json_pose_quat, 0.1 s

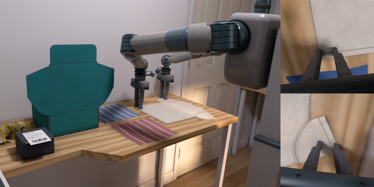R 737 -183 15, 0 -1 -100, 100 -8 0, 32. L 682 97 15, -1 0 -100, -100 8 1, 32. Base. Camera -497 1156 547, 71 -65 -27, -66 -75 6
{"right": {"position": [0.737, -0.183, 0.015], "rotation": [0.002, 0.737, 0.676, -0.003], "gripper": 0.032}, "left": {"position": [0.682, 0.097, 0.015], "rotation": [0.001, 0.678, -0.735, -0.002], "gripper": 0.032}, "base": [0.000, 0.000, 0.000]}

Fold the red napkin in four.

{"right": {"position": [0.736, -0.183, 0.013]}, "left": {"position": [0.682, 0.097, 0.013]}}
